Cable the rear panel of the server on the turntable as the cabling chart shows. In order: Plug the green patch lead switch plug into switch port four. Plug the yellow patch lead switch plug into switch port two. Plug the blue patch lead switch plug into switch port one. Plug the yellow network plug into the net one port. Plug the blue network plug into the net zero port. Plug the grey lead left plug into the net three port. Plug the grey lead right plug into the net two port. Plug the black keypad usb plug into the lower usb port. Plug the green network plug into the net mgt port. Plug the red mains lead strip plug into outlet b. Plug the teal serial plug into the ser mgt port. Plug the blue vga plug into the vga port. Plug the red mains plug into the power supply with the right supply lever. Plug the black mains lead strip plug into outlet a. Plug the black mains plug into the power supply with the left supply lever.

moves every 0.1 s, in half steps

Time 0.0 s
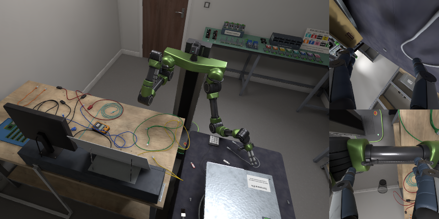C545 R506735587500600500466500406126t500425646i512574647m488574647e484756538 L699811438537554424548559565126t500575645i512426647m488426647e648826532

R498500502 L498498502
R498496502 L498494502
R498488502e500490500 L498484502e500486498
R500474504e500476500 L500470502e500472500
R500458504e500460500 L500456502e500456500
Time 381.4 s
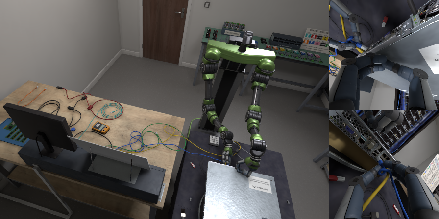C545 R639800424462489408447421531007t500489647i512507644m488519646e629801565 L651791404452588492546517413000t500505628i512497626m488496630e697758504

Rt500519487 Li500499504
Rt500523485
Rt500526483
hold
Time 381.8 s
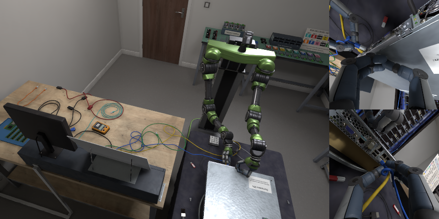C545 R639800424462489408447421531003t500496641i512512644m488521646e629801565 L651791404452588492546517413000t500505628i512497626m488496630e697758504

hold
R498500500
hold
hold
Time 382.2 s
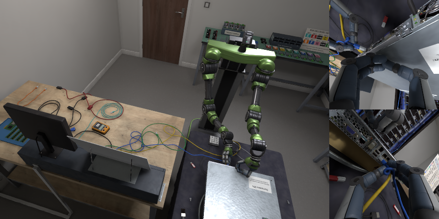C545 R639800424462489408447421531002t500499640i512515645m488521646e629801565 L651791404452588492546517413000t500505628i512497626m488496630e697758504

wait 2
R498498502
R500498504
R504496501506512501500
R508494499514524502500
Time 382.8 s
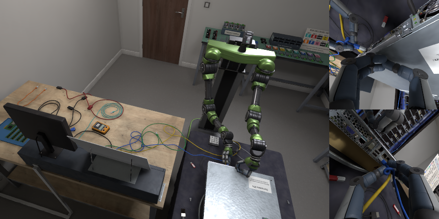C545 R639800424461490408447421531002t500499640i512515645m488521646e630800564 L651791404452588492546517413000t500505628i512496626m488496630e697758504

R510492499519532504500
R512490501521536504500
R512492501520534502500
R510492501518534502500 Lt500499500
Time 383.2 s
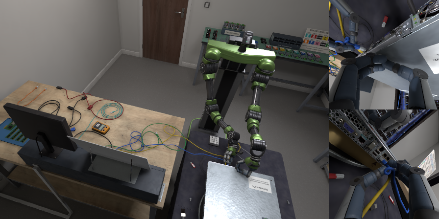C545 R640800424446498416454417531001t500500639i512516645m488521647e635795558 L651791404452588492546517413000t500505628i512497626m488496630e696758504

R510492501518532502500
R508492501516530502500
R508492501514526500500
R508494501512524501500
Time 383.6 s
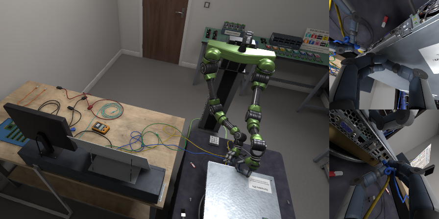C545 R641799424433505426460413530001t500500639i512516645m488521647e641788552 L651791404452588492546517413000t500505628i512496626m488496630e697758504

R506494501510520501500
R506494501508516501500
hold
R500498502504504500500 Li500500503
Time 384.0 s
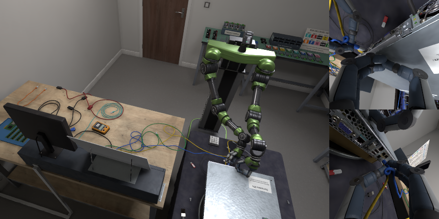C545 R642798424426508433463412530001t500500639i512516645m488521647e644783547 L651791404452588492546517413000t500505628i512496626m488496630e697758504

Lt500499500
R498500500
hold
hold
hold
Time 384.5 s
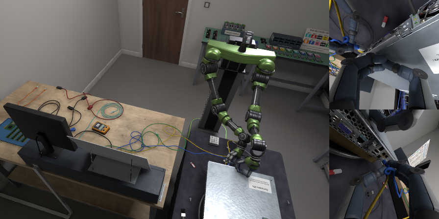C545 R642798424426509433463412529001t500500639i512516645m488521647e644783547 L651791404452588492546517413000t500505628i512496626m488496630e697758504

R500502498500496498500
R501504494502492498500
R497506492
R495504493
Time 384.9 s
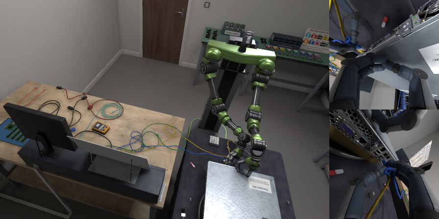C545 R642799423428510431462412527001t500500639i512516645m488521647e643783547 L651791404452588492546517413000t500505628i512496626m488496630e697758504

R493502495500498498500
R493502495
hold
hold
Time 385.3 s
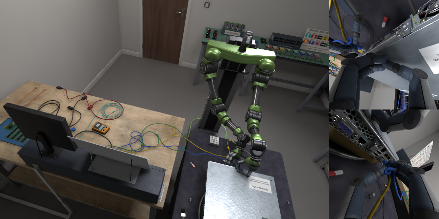C545 R641799423429510430461412527001t500500639i512516645m488521647e643783547 L651791404452588492546517413000t500505628i512497626m488496630e697758504

hold
R500498500499498504500
R504498501497494508500
R502498502491486507500
R500498502486478504500
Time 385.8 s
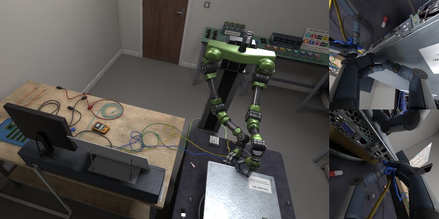C545 R642799422431507428463411528001t500500639i512516645m488521647e642784548 L651791404452588492546517413000t500505628i512497626m488496630e697758504

R494498503486470498500
R490498503485466494500
R488498503489464495500
R488496503492464497500
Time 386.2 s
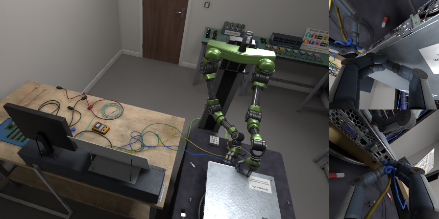C545 R641799423444503417456414527001t500501639i512517646m488521647e637792555 L651791404452588492546517413000t500505628i512497626m488496630e697758504

R490496503494466497500
R490498503492470497500
R492502501485476494500
R494504501479482495500
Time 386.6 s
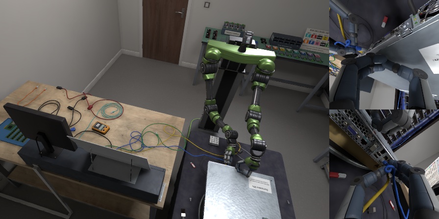C545 R640799423458500409450416522001t500501639i512517646m488521647e632797560 L651791404452588492546517413000t500505628i512497626m488496630e697758504

R498504498476488501500
R498506498479494511500
R500504498482498518500
R500504498484498518500
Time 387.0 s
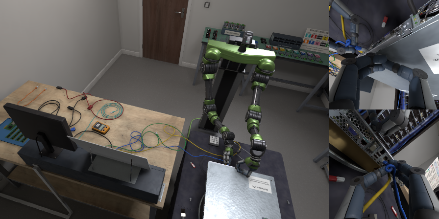C545 R640800423463489408452417529001t500501638i512518647m488521647e630799563 L651791404453588492546517413000t500505628i512497626m488496630e697758504

R500506498485500508500
R500506498483500496500
R500506498482500488500
R500504498482500486500
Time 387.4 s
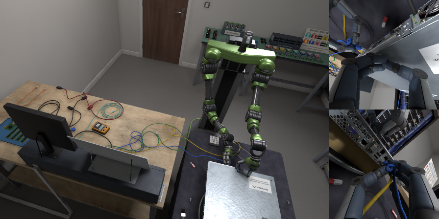C545 R640801422463481409453420536001t500502638i512519647m488521647e630800563 L651791404453588492546517413000t500505628i512497626m488496630e697758504

R500504498485502496500
R500504496491504505500
R499506494497508506500
R499506492502512504500
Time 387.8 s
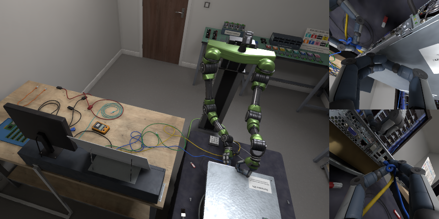C545 R640801422461475411453422542001t500502638i512519647m488521647e631799563 L651791404453588492546517413000t500505628i512497626m488496630e697758504

hold
R497502492504508500500
R497502494502504500500
hold
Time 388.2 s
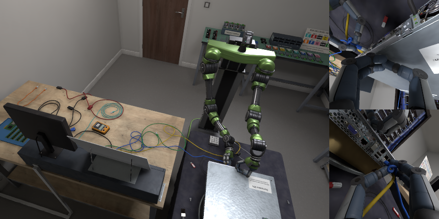C545 R640802422458476413456421543000t500504637i512520647m488522647e632798561 L651791404452588492546517413000t500505628i512497626m488496630e697758504

hold
hold
hold
Rm500510500
hold
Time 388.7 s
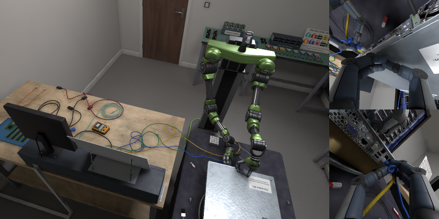C545 R640802422457476413456421543001t500504636i512520647m488524647e632798561 L651791404452588492546517413000t500505628i512497626m488496630e697757504

hold
hold
hold
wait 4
R496502497497502504500
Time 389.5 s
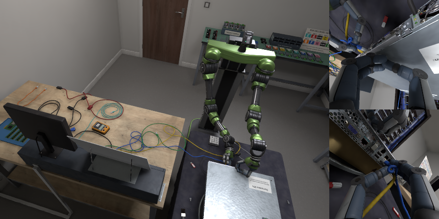C545 R640802422457476413456421543005t500504636i512520647m488532647e632798561 L651791404452588492546517413000t500505628i512497626m488496630e697758504

R496504497493504511500
R496506497490504515500
R495506495490504519500
R495506495490502517500
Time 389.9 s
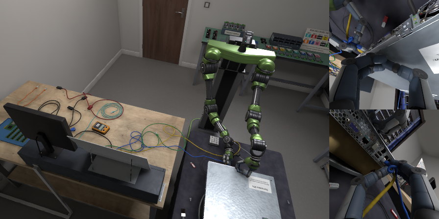C545 R640802422458469415462421547005t500504636i512520647m488532647e632797560 L651791404452588492546517413000t500505628i512497626m488496630e697758504

R495506495490502513500 Li500499503
R497504494488504503500
R499504494489504495500
R499502492491504495500
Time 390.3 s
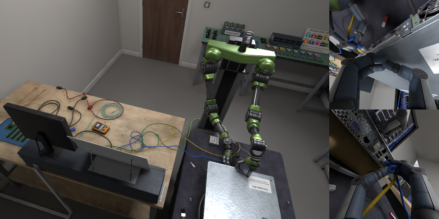C545 R639803421458462417466422553005t500505636i512521647m488532647e633796558 L651791404452588492546517413000t500505628i512497626m488496630e697757504

R499502492494502499500
R497502492498502500500
hold
hold
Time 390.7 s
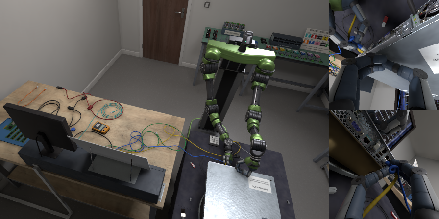C545 R640803421457461419466424555004t500506635i512522647m488532647e634795557 L651791404452588492546517413000t500505628i512497626m488496630e697757504

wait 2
R498498500
R499498504502502500500
R501496506510506499500
R503492506518510496500
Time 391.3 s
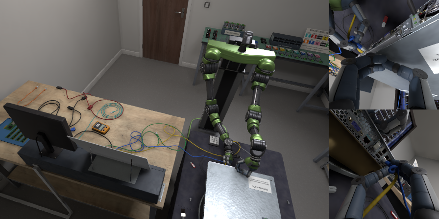C545 R640803421457462418466423554004t500506635i512521647m488532647e634795558 L651791404452588492546517413000t500505628i512496626m488496630e697758504

R505488505524514495500
R507488505526514495500
R509488505528516495500 L500512504
R509488505527516493500
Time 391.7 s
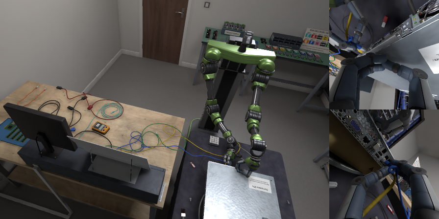C545 R640802422450474418468417546004t500505636i512521647m488532647e636795558 L651791404452588492546517413000t500504628i512496626m488496630e697758504

R509488505527516493500
R509490505527514493500
R507494505520510496500
R504496503 Li500499504
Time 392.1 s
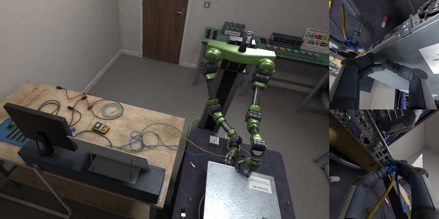C545 R641800422443487419468413537004t500505636i512521647m488532647e638792555 L651791404452588492546517413000t500504628i512496626m488496630e697758504

hold
hold
hold
hold
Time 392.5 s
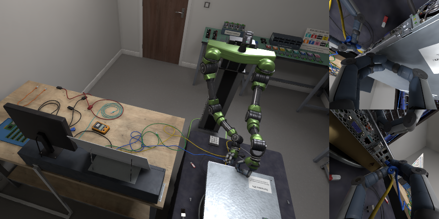C545 R642801422442489419468412535004t500505636i512521647m488532647e639792555 L651791404452588492546517413000t500505628i512497626m488496630e697758504

hold
hold
hold
R498496502512502501500
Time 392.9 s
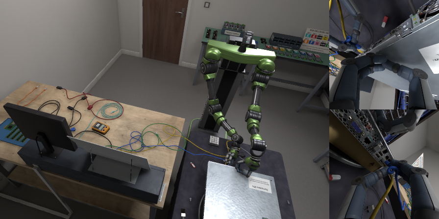C545 R642801422442489419468412535004t500505636i512521647m488532647e639792555 L651791404452588492546517413000t500505628i512497626m488496630e697758504

R496496502522502501500
R496494500522502501500
R494498497
R494500497
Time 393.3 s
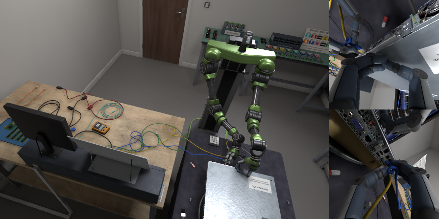C545 R641800422441497419469409526004t500505636i512521647m488532647e639790553 L651791404452588492546517413000t500505628i512497626m488496630e697758504

R494502497
hold
R496500499
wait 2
R500498500499498504500
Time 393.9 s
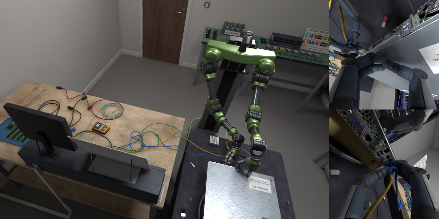C545 R640801422441497419469408526004t500505636i512521647m488532647e639790553 L651791404452588492546517413000t500505628i512497627m488496630e697758504

R504496501497494506500
R504496501491486507500
R502498502486478504500
R496498502486470498500
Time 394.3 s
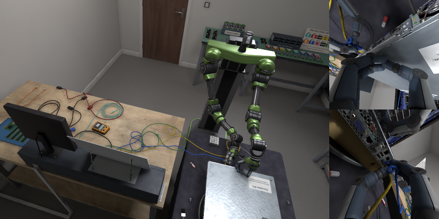C545 R641800422447492415470409527004t500505636i512521647m488532647e637792555 L651791404452588492546517413000t500505628i512497627m488496630e696758504

R492498503485464494500
R490498503489462495500
R490498503492464497500
R490496503494466497500
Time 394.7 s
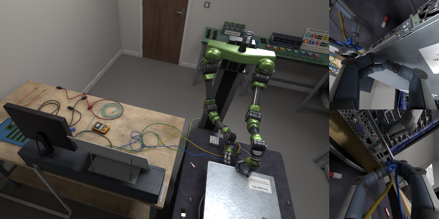C545 R640800422464489407462411525004t500505636i512521647m488532647e632798561 L651791404452588492546517413000t500505628i512497627m488496630e697758504

R492498501492470497500
R494500499485476494500
R496504499479482495500
R498504498478488503500
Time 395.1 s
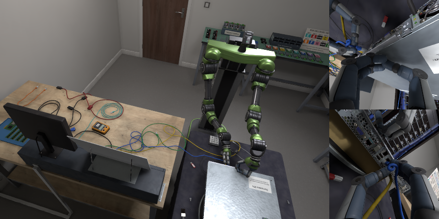C545 R640801422475484404457414526004t500506635i512521647m488532647e628801564 L651791404453588492546517413000t500505628i512497627m488496630e697758504

R498504498479494511500
R498504498482498516500
R498504498484498518500
R500504498485500508500
